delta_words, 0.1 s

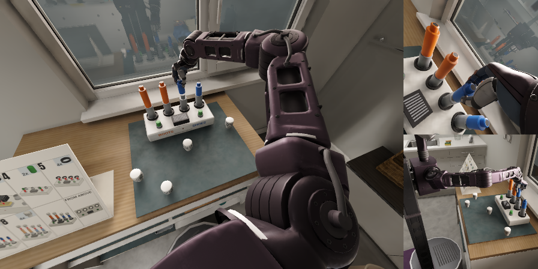R -93 363 565, 0 100 -1, -67 1 75, 22, tips 12 20 104, 19 55 106, 4 54 105, -9 36 47, -18 35 43. Base. Head -37 51. Camera 593, 0 79 61, 100 0 0

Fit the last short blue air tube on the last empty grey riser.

R right 2 down 8 away 12 cw 1 close 15t503527491i499484495m500489495r500500500l500500500 B500500500
